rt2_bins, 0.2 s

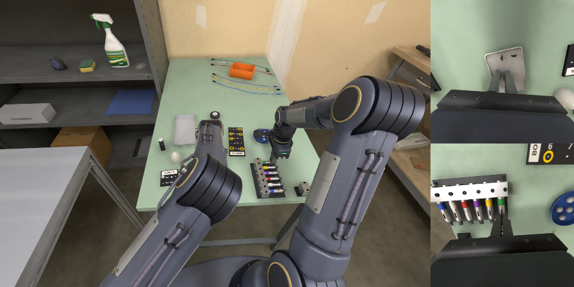R 458 -367 45, 0 0 -100, 98 -18 0, 2. L 487 -118 16, 0 0 -100, 37 93 0, 10. Base. Camera 49 -21 668, 65 -17 -74, -25 -97 0

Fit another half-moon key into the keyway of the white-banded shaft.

0 128 128 129 128 128 128 234 128 128 129 128 128 128 240 128 128 128
